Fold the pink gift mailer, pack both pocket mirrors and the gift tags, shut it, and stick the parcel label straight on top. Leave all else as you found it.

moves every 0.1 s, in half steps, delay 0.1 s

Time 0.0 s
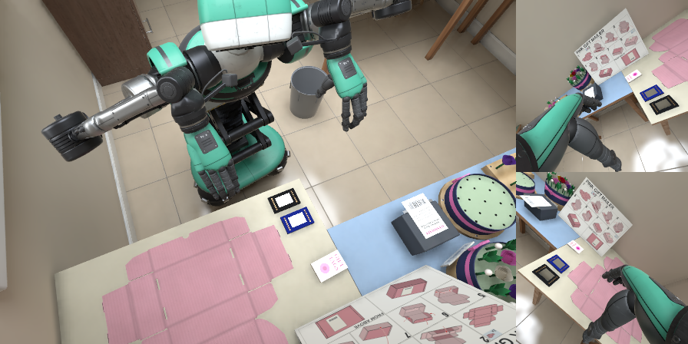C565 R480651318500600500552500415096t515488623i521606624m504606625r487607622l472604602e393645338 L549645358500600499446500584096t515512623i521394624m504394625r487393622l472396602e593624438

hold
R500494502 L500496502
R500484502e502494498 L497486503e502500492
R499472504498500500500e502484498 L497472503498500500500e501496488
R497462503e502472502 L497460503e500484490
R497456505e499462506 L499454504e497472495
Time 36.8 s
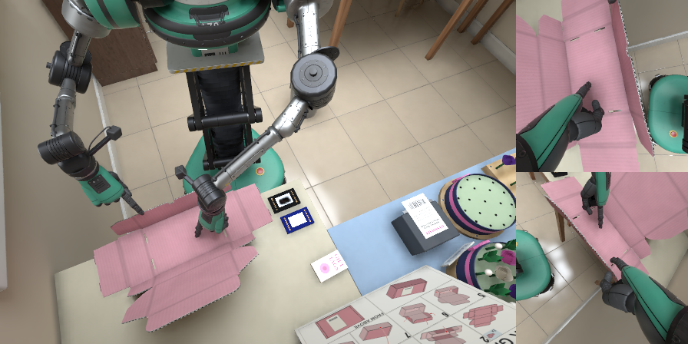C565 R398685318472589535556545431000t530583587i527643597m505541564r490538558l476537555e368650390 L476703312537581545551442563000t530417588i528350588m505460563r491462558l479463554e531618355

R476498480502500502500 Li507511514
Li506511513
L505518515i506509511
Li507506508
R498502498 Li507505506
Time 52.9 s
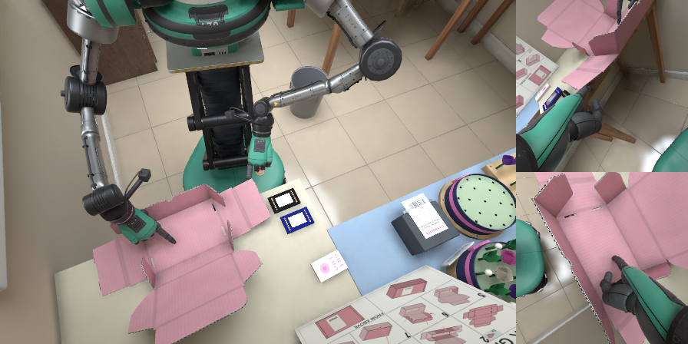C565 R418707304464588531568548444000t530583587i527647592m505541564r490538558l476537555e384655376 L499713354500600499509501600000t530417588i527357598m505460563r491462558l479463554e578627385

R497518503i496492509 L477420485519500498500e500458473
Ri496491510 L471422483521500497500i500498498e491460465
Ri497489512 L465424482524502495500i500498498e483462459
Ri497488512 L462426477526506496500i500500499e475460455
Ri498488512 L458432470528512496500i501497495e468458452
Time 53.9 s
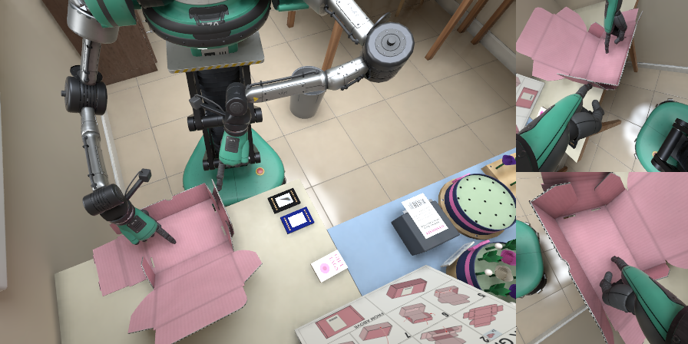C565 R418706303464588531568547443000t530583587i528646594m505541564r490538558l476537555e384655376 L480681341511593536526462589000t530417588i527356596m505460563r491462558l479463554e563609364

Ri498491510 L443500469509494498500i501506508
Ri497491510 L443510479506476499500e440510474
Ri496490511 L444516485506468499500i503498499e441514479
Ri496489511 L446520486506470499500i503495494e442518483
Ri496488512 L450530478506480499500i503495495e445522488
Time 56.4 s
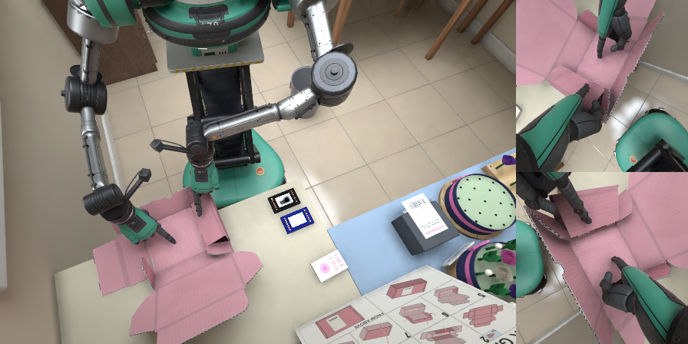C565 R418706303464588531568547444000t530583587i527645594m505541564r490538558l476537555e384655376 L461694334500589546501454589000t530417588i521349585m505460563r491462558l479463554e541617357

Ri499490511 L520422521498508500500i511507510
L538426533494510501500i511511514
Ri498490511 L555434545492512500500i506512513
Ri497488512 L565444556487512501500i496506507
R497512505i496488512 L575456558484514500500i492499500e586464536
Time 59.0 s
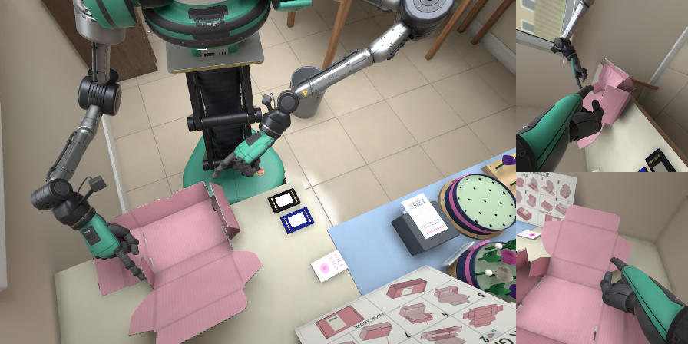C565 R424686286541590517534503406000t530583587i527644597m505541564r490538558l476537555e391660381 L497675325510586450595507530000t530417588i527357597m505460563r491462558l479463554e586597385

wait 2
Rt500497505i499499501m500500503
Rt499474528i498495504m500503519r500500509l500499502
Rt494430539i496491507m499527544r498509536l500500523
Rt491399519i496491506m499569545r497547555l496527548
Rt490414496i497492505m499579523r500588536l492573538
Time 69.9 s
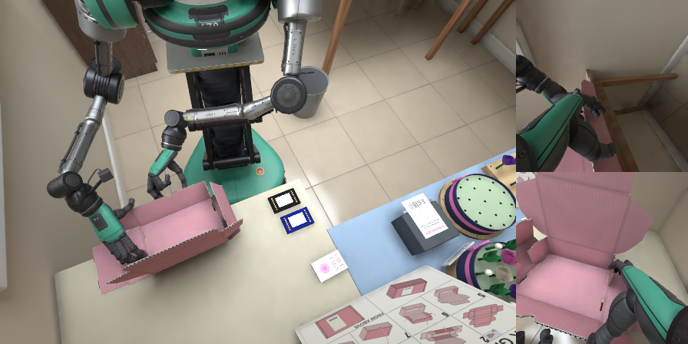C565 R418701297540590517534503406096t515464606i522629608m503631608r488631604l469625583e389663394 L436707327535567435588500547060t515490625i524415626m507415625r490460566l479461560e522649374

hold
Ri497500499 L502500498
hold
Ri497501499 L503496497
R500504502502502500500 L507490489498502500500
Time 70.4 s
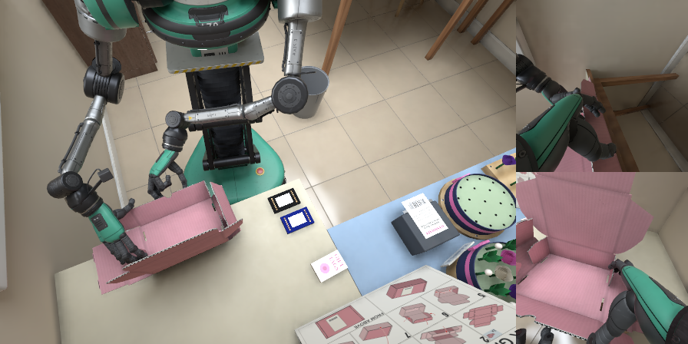C565 R418701297540590517534503406096t515464606i522629607m503631608r488631604l469625583e389663394 L437707326535567434588500547060t515490625i524415626m507415625r490460566l479461560e523649374

R502506500m503498501 L509486486
R502508500 L510486484
L508486481
Ri496501499m503498502 L509488479
R500506500500502500500m503497502 L509490479
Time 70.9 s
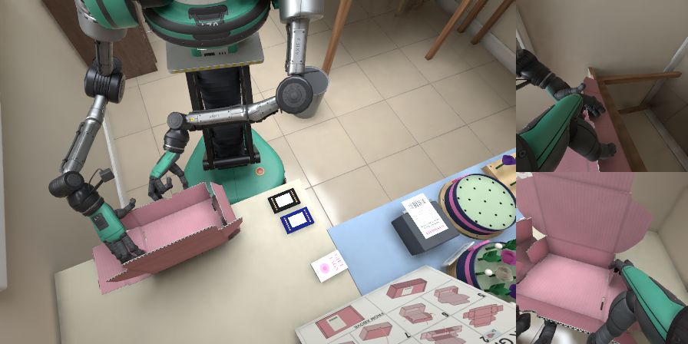C565 R418702297541590516533502406096t515464606i522630607m503631607r488631604l469625583e389664395 L439703322534567434589500546060t515490625i524415626m507415625r490460566l479461560e526647372

R502506500496502499500 L509492479
R504506501494504499500 L506492483
R504506501495504497500 Lm499500500
R502506502497504497500i496501499
Rm504496502
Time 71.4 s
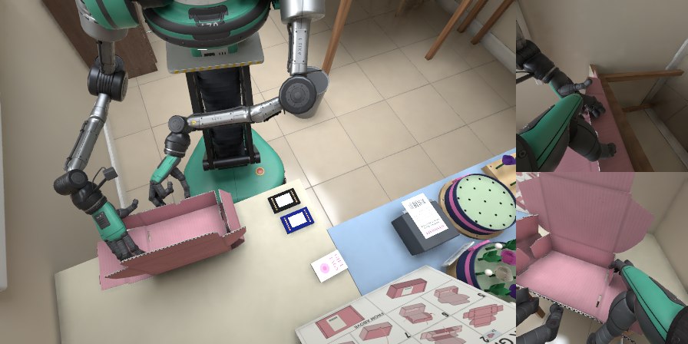C565 R419704297543590511530497405096t515464606i522630607m503631608r488631604l469625583e391665398 L440702319534567434589500546060t515490625i524415626m506416625r490460566l479461560e527646371

R500502500500500500500
Ri495501499
hold
R502500498502502500500t500505506i498495505m502493506r500494505l502495506
R507498497502508500500t500511510i499489509m501488510r500488509l503490510
R509498496502510500500t500511509i499487510m501487510r500488510l502489511
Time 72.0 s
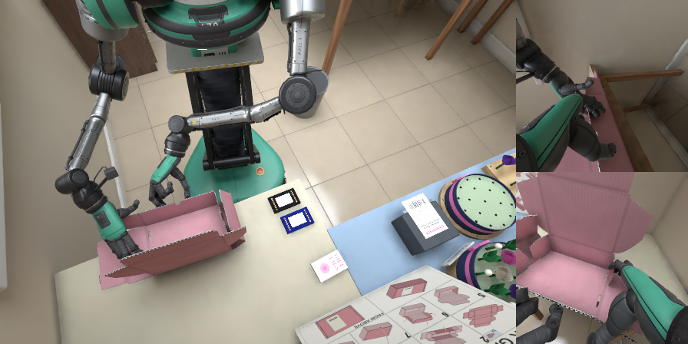C565 R419703297543590509527496404096t515469612i522625612m503627612r488625609l471620589e391665399 L440702319534567434589500546060t515490625i524415626m506416625r490460566l479461560e527646371

R509500496502510500500t500510506i499487509m501486509r500488509l501491509
R506500493502508498500t500506503i499493504m501493504r500495503l500497503 L508496512500504500500
R506498493502508498500t500504502i498495503m501493504r500496502l500497503 L524486532500510500500m500499501
R504498491502506500500t500497499i498498501m501499500r500496503l500496503 L539478546502514500500
R504496491t500496497i498497501m501499500 L549476546504516501500m501500500e572482498
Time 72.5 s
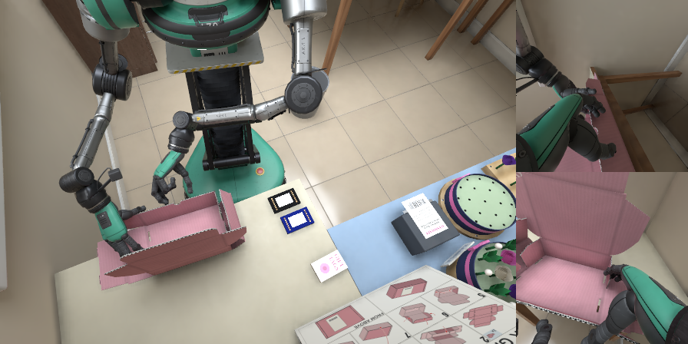C565 R420703295544590506520497402096t515478618i523612621m503616620r488614618l472610598e393666399 L444700325530567432591500541061t515490625i524415626m506415626r490460566l479461560e534645371

R502496490502500500500t500500499i498496501m501495502r499500500l500500499 L563472539506514501500e584474498
R500494492t500505502i499496502m501494503r500501499 L581466531508512502500e600464504
R499496494502500500500t500506502i499497501l500502498 L595464525512508503500e610456514
Rt500506503i499498501m501496502 L600462522514508503500e612446523
Rt500502501i499496502m501496502r500491503l500493506 L600462520514508503500e609440533
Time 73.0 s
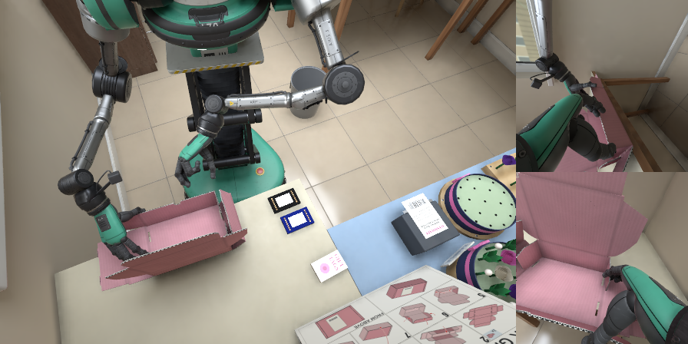C565 R421702293543590507520498402096t515482619i522606623m503612622r488613618l472610598e393665397 L467690334520573435595500530060t515490625i524415626m507415625r490460566l479461560e560635374

L600462520514508503500e607434543
Rt500501500i499496502m501496501r500492502l500493505 L599464514516508504500
Rt500502501m501496502r500496501 L599464506516508504500
Ri499497501m501495502r500496500l500497502 L590466481515508505500
Rt500501501 L575472447512508509500
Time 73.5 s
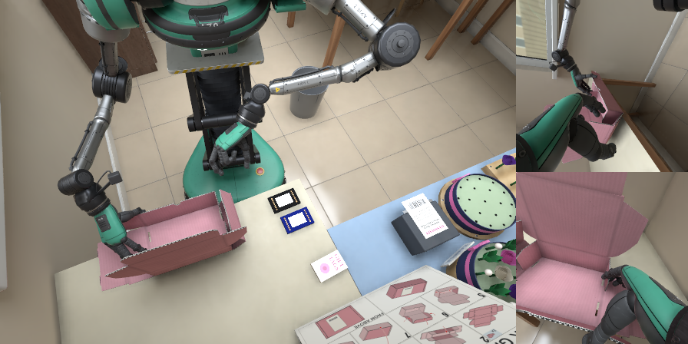C565 R421702293543590507520498402096t515483619i522602625m503609624r488602621l472601604e393665397 L489682336513581442597500523061t515490625i524415626m507415625r490460566l479461560e584617388

Rr500497500l501498501 L562480417512506511500
Rt500499500 L549484402510504510500e502436482
Rl500499501 L524490401508502508500e481444455
Ri499500500 L490500408505502505500
R500502500 L474508433503500503500
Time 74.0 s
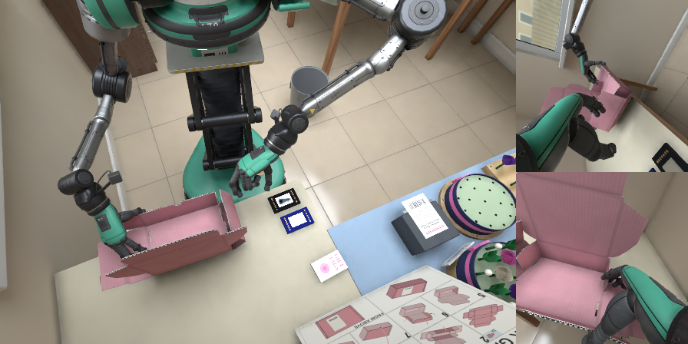C565 R421702293543590507520498402096t515481619i522601626m503608624r488599621l472597606e393665397 L497680311504586448598507519061t515490625i524415626m507415625r490460566l479461560e584603382

L483504467
Ri499501500
hold
hold
hold
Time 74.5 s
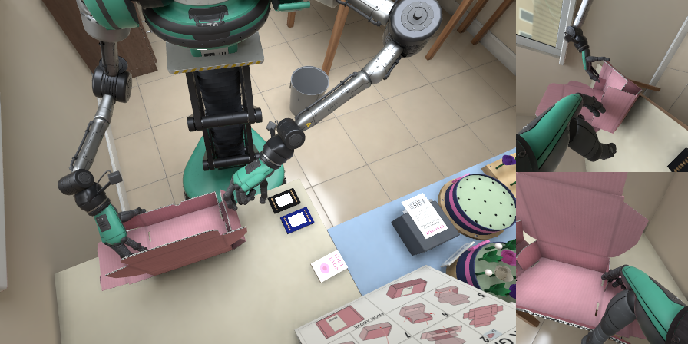C565 R421702293543590507520498402096t515481619i522602625m503607625r488599621l472597606e393665397 L496680309504586449598507520061t515490625i524415626m507415625r490460566l479461560e581603378

hold
Rt500501501
Rt500508503
L500500500
Rt500506502
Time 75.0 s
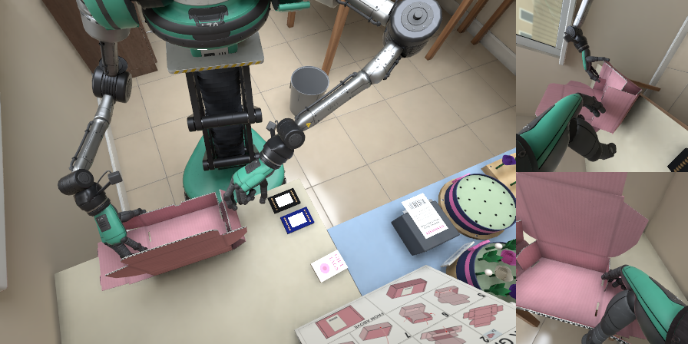C565 R421702293543590507520498402096t515487622i522602625m503607625r488599621l472597606e393665397 L496680309504586449598507520061t515490625i524415626m507415625r490460566l479461560e581603378

Rt499500500m502498501
Rt499498500i499501500
hold
hold
hold
hold
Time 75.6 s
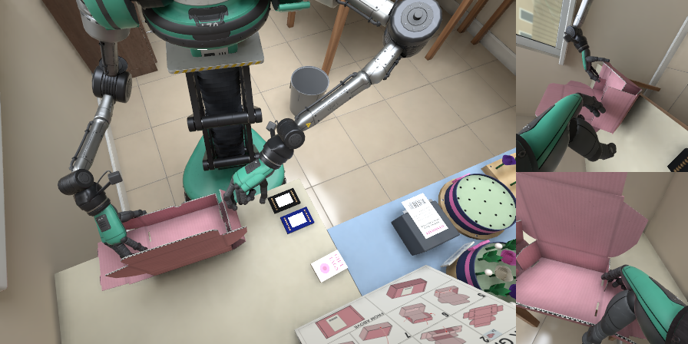C565 R421702293543590507520498402096t515485622i522602626m503607625r488599621l472597606e393665397 L496680309504586449598507520061t515490625i524415626m507415625r490460566l479461560e581603378

L483510492499500506500
L465518484498500510500
L453518481497500512500
L449512482495500511500
L450514485495500511500
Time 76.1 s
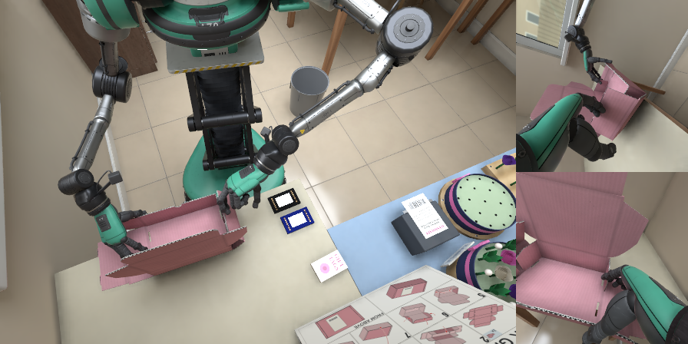C565 R421702293543590507520498402096t515486622i522602626m503607625r488599621l472597606e393665397 L488683306499585448597513519060t515490625i524415626m507415625r490460566l479461560e577611375

L454518486495500511500
L458522486495500511500i500500499
L461526489495500511500
L471532491496500509500
L481538494498500508500
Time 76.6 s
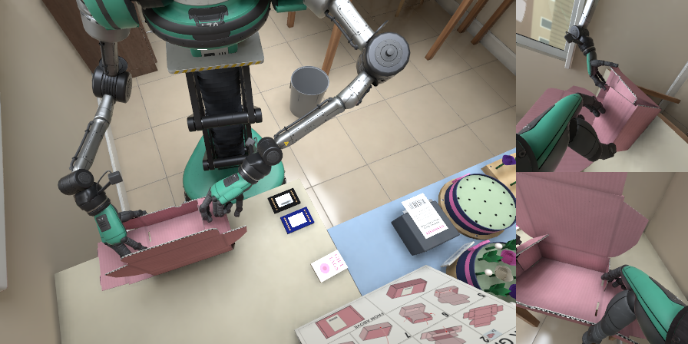C565 R421702293543590507520498402096t515486622i522601626m503607625r488599621l472597606e393665397 L477689302491583445595523519060t515490625i524416625m507415625r490460566l479461560e570624374

L498538500
L511536505
L511522505498500500500
L506510501
Li501503501
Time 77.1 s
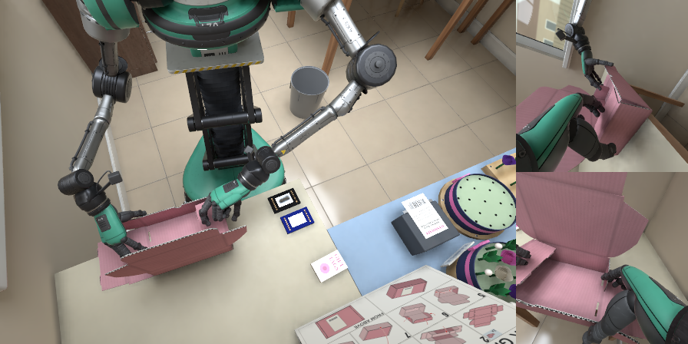C565 R421702293543590507520498402096t515486622i522601626m503607625r488599621l472597606e393665397 L477696302488582444595526518062t515490625i523413625m507415625r490460566l479461560e569629377

hold
Li500504501
hold
Lt500498500i500503500m500502500
L500502500t500496500i500504500m500505500
L496504499t500496500
L494504499t500496500m500505500
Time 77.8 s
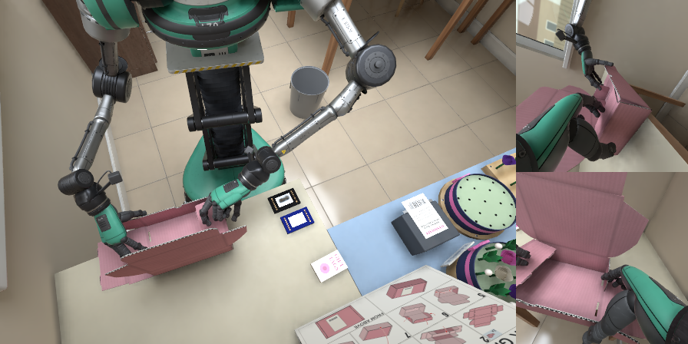C565 R421702293543590507520498402096t514486622i522601626m503607625r488599621l472597606e393665397 L476696302488582444595526518056t515487625i523414626m507419626r490460566l479461560e569629377

L494504499t500496500i500504500m500505500
L494502499501500496500m500505500
L494502499501500494500t499496500i501504500m500505500
L494504499501500494500t499496500i501504500m500505500
L494506499501500494500t500496500i501505500m500505500
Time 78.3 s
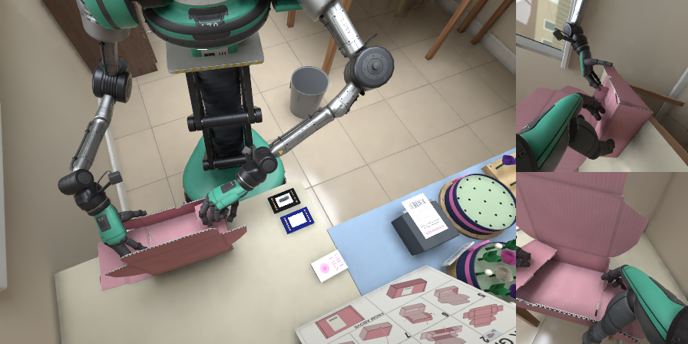C565 R421702293543590507520498402096t514486622i522601626m503607625r488599621l472597606e393665397 L475697302490582444595524519046t515483625i523417626m507426625r490460566l479461560e567629375

L498510500502500492500t500496500i501505500m500506500
L500512502501500488500t500496500i500499500m500506500
L502516502502498484500t500496500m500501500
L502520502502498480500t500500499i500501500m500501500
L503522503500500480500t501494499i500506500m500504499r500500499l500500499
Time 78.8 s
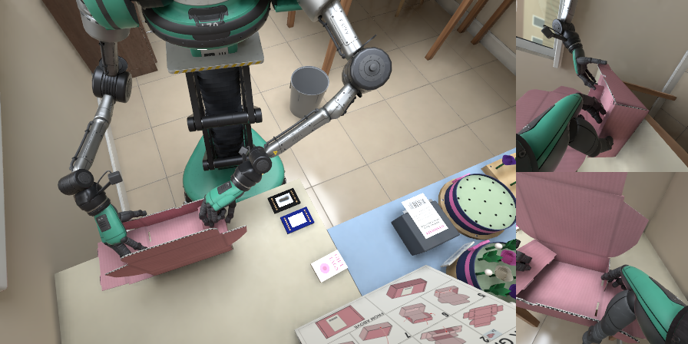C565 R421702293543590507520498402096t514486622i522601626m503607625r488599621l472597606e393665397 L475700302500583445597513520037t515477624i523419626m506431626r490460566l479461560e564628372

L503520503500500484500r500500498l500500498
L505518503499498485500
L505514503501498488500t500497499m500503499l501500498
L503510503500500490500t500497499m500503499r500499499
L502508502t500493498i500504499m500506498r500499498
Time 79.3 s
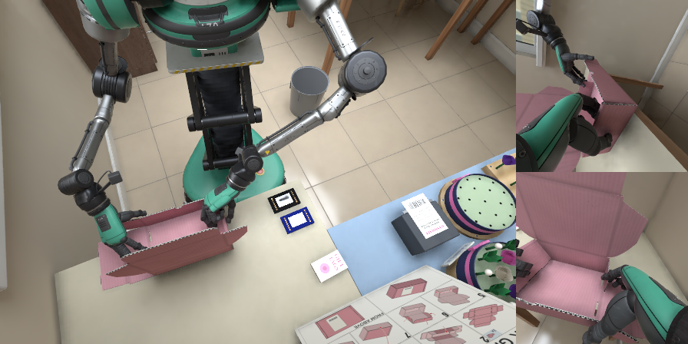C565 R421702293543590507520498402096t514486622i522601626m503607625r488599621l472597606e393665397 L476703303509583445598502520028t515472623i523425626m506434625r490460564l479461557e562628370

L502510502501500496500t500493499m500506499l500499499
L502512500502500498500t501492499i500504500m500506499
L500512500t502492499i500503500m500506499
L500510500500500502500t502490497i500504499m500507498r500500499l500500499
L502506502497500512500t502488497i499505499m500508498
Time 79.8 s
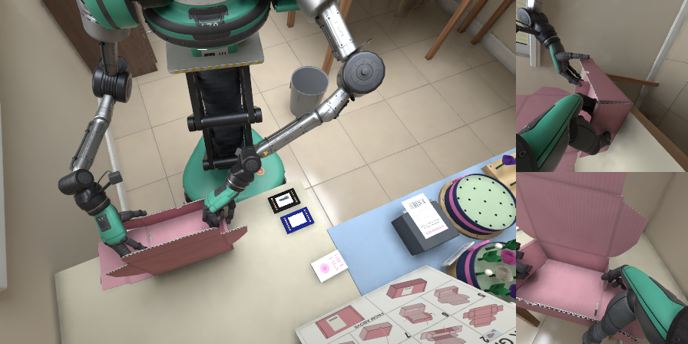C565 R421702293543590507520498402096t514486622i522601626m503607625r488599621l472597606e393665397 L476705303511582444598500520021t515470623i523431625m506437624r490459562l479460556e561628370

L504502501495500523500t502486496m500508498
L506498501493500531500t503486496m500509497r500500499l500500499
L506494501491500531500t503484495i500504499m499510496
L504492501489500532500t503484495i500505499m499512495
L504490501489500530500t503483495i500505499m499514495r499499499
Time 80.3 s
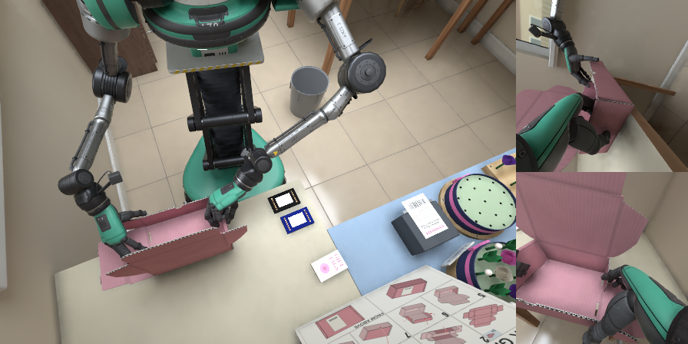C565 R421702293543590507520498402096t514486622i522601626m503607625r488599621l472597606e393665397 L476704303491579439595525518017t515467623i523433624m506437626r490459561l478460555e566638381

L504494501493500521500
Lt503482494i499506499m499517493r500499499l500499499
Lt504481493i499507498m498518491
hold
L500498500t505479492i499507498m498519491r500500499
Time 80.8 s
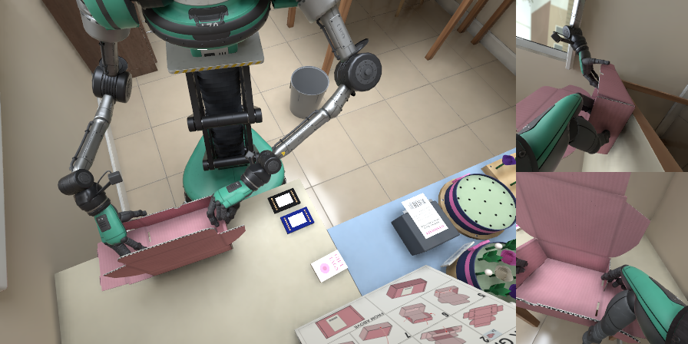C565 R421702293543590507520498402096t514486622i522601626m503607625r488599621l472597606e393665397 L477703303485576437593533518016t514466623i523434624m506436627r490458560l478459554e567642386

hold
Lt505477491i499508498m500519490l501500499
Lt506476491m500520490r500500499
L500498500t506475489i499509497m500521489
hold
Lt506473488i499510497r500499499l500500499
L500498500t506472488m500522488
hold
Lt506471487i499511497m500523487r499500499l500499499
L498500500501498496500t506470486m500524487
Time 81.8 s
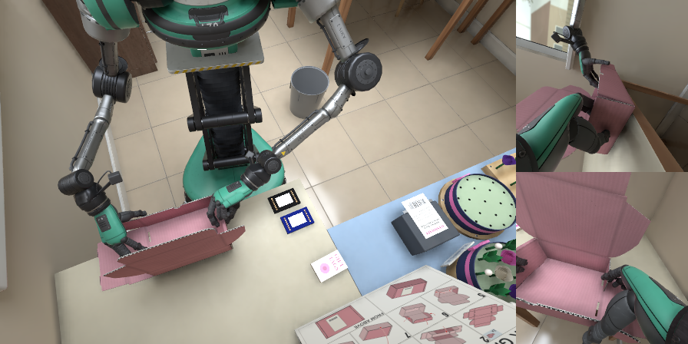C565 R421702293543590507520498402096t514486622i522601626m503607625r488599621l472597606e393665397 L477703303485576437593533517015t514466623i523434624m505437626r490457557l479459552e567642386

L496504499505500485500t507469485i499512496m501524486
L494506499508500475500
L494508499509500469500
L494512499509500469500t505467484m501522488r500499499e478450442
L496514499511498470500
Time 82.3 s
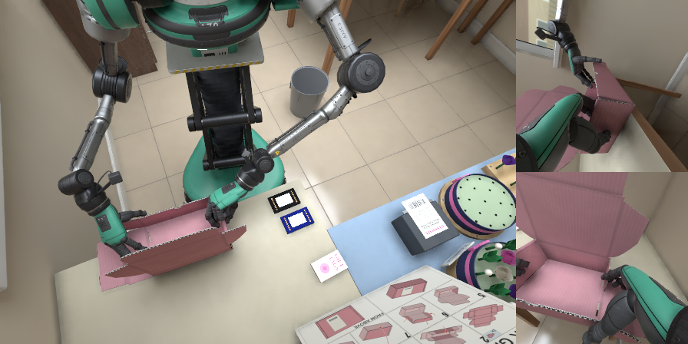C565 R421702293543590507520498402096t514486622i522601626m503607625r488599621l472597606e393665397 L476704303501581441597513519015t517468624i522436624m505440624r490457557l478458551e564632375

L500514500509498479500
L503512505501498504500t501465483i499509498m498520490
L507508506494500525500
L509502506492500535500
L507494504490500535500
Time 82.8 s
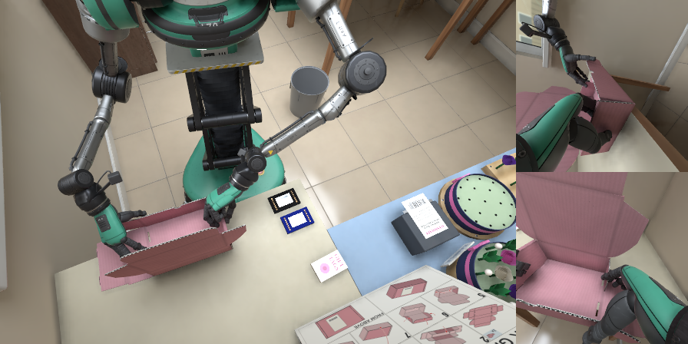C565 R421702293543590507520498402096t514486622i522601626m503607625r488599621l472597606e393666397 L476704303496580440596519519015t516467623i522435624m506439625r490457556l478458551e566635378

L506490501490500535500
L508490500490500528500t503467484i499511496m499523487
L506494501494498517500
Lt504469485m498525485
hold
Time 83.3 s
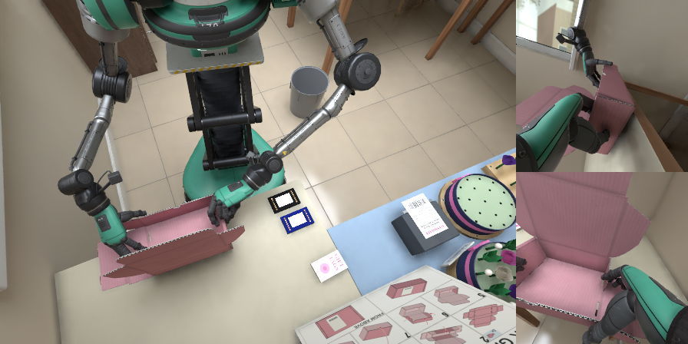C565 R421702293543590507520498402096t514486622i522601626m503607625r488599621l472597606e393666397 L477703303482574435591538518015t515465623i523435625m508437627r490457556l478458551e567644389

hold
L496504499503502488500
Ri499503499 L494508499507502477500t504472488i499509497m496524486
L492510498509500469500t502478491i500506498m496521488l500500499
L494512501511500468500t502474489i499508498m496522487
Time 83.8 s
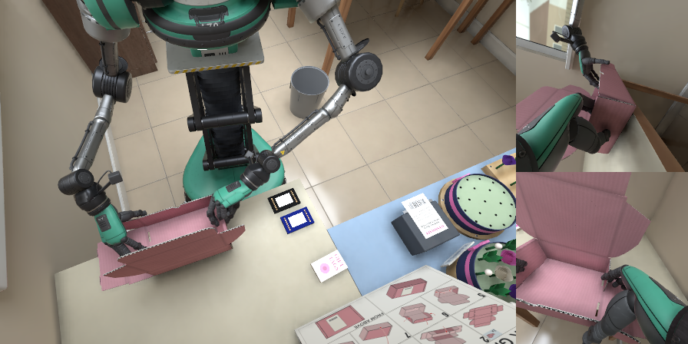C565 R421702293543590507520498402096t514486622i522601626m503607625r488599621l472597606e393666397 L477704303490578438594528518015t516466623i523435624m508438626r490457556l478458551e566638381

Ri499501499 L496512499511500468500i500507498m500520489
Rm502497501 L498516500511500468500t502472488
L497524503514500466500t500467485i499508498m496521489
Ri499504499 L500528502514500466500t500464483m496521489
Ri499506498 L504526501509500477500t501464482m498520490
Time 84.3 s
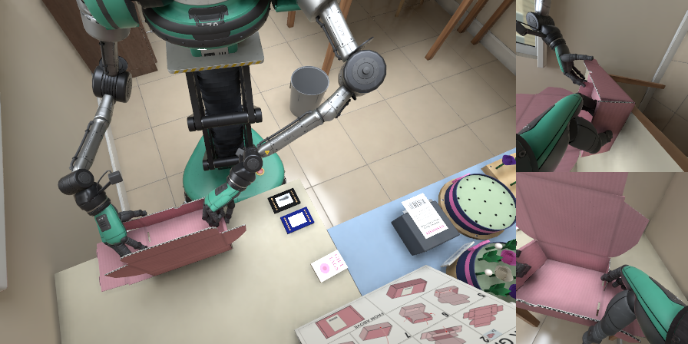C565 R421702294543590507520498402096t514486622i522599626m503608625r488599621l472597606e393665397 L475705303514583445598496519016t515469624i523435624m503441623r490457556l478458550e559624366

Rm501497500 Lt504464483i499513496m502517493
Rm501496500
L508524502505498497500
hold
hold
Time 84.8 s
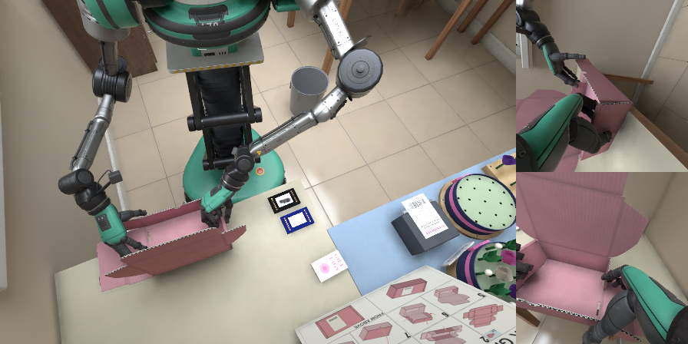C565 R421702294543590507520498402096t514486622i522601626m503607625r488599621l472597606e393666397 L475705303516583446598493519016t516469624i522436624m504441624r490457556l478458550e558623365

R500504498 L508520500500498508500
R500506498 L510518500496498520500
L512514501494498525500
L510510500494500527500
R500504498 L510508500493500529500
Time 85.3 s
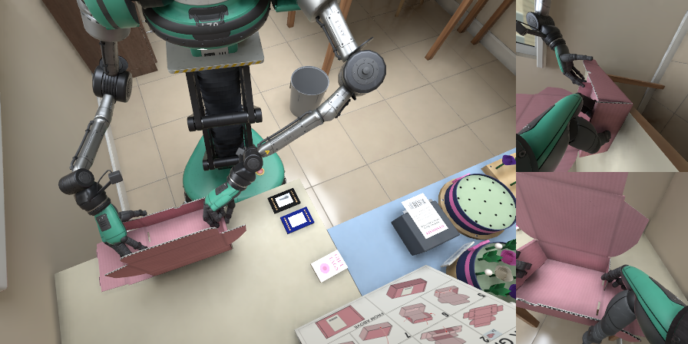C565 R421702293543590506520497402096t514486622i522601626m503606625r488599621l472597606e393666397 L476705303503581442598510519015t515467623i523435625m504440625r490457556l478458550e564630373

L508504500491500529500t505467484i499514495m501519490
L508500500491500529500
L506496499491500529500m503521489
Ri499503499 L506494499491498531500
Ri499502499 L504494501490498528500t508472486i499508497
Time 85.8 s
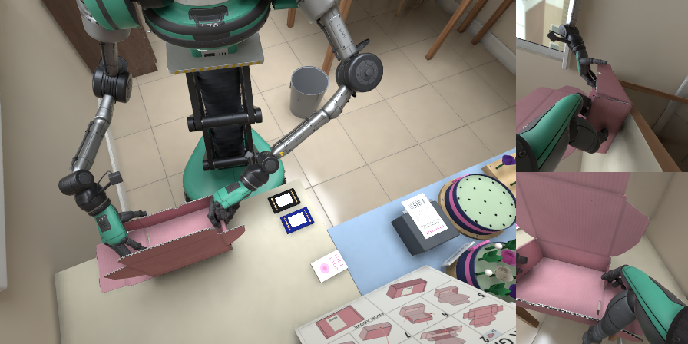C565 R421702293543590507520498402096t514486622i522602625m503606625r488599621l472597606e393666397 L477704303483575436592535518005t513461621i523442622m500442625r490457556l478458550e567643387

Rm502498501 L504496501492500519500t508471486i499507497m505522488
hold
Ri499504499m502501500
hold
hold
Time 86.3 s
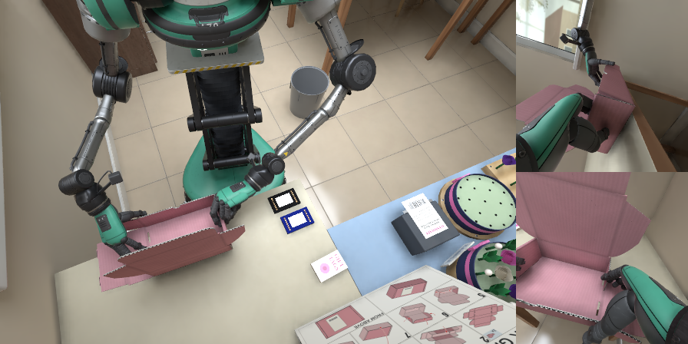C565 R421702293543590507520498402096t514486622i522602626m503607625r488599621l472597606e393666397 L477704303479572434589542517005t515462622i523442622m506442626r490457556l478458550e566647391

Ri499502499
Ri499501500 L498498502
L497498503
Lt506470485i499507498m499523485
hold
hold
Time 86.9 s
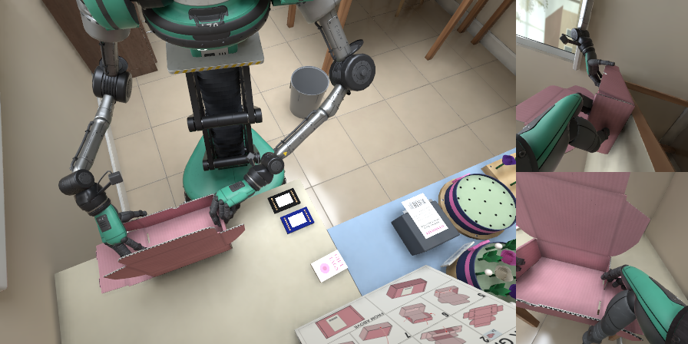C565 R421702293543590507520498402096t514486622i523602626m503607625r488599621l472597606e393666397 L477704303479572434589542517006t515462622i523442622m505442626r490457556l478458550e566647392

L496498499504502491500
L494500501507502477500
Ri498501500m501498501 L493500496509502469500t506473488i499505499m499522486
L494504499511500468500t505473487i499506498m499523485
Ri498499500 L497502497511500468500t504472486i499508497m499523485e482426426
